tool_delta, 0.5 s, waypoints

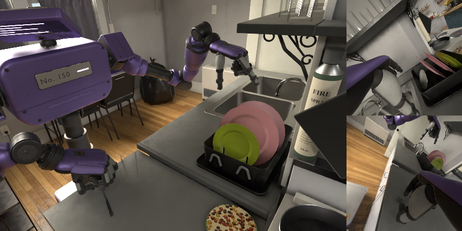R -347 667 636, 5 100 3, 87 -6 49, 19, tips 29 50 196, 29 115 198, 11 76 130, -17 70 115, -38 68 104. L 299 406 1028, 22 95 -22, -73 31 61, 122, tips 26 19 216, 26 -182 217, 11 -76 130, -17 -71 115, -37 -68 104. Camera 659, -3 48 87, 100 6 0

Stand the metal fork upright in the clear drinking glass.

R499503522498500500501t500500500i500500501m500500500r499500501l500500501 L500500500500500500499t500500500i500500501m500500500r500500499l500500500
